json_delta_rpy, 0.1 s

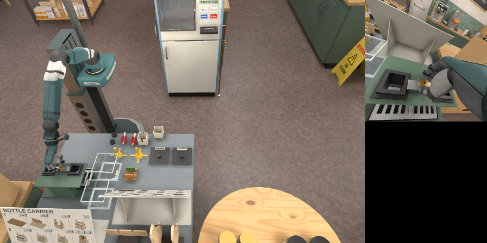R 89 -719 940, 25 -9 -96, -33 -94 0, 17, tips 13 31 123, 25 62 125, 6 64 124. Base. Camera 875 -1286 2067, -11 64 -76, 99 12 -5

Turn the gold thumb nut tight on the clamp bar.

{"arm": {"grip": 0.03, "thumb": {"thumb_x": -8.4, "thumb_y": -24.1, "thumb_z": 14.1}, "index": {"index_x": 2.7, "index_y": 13.7, "index_z": 6.9}, "middle": {"middle_x": 0.0, "middle_y": 11.9, "middle_z": 6.2}}}
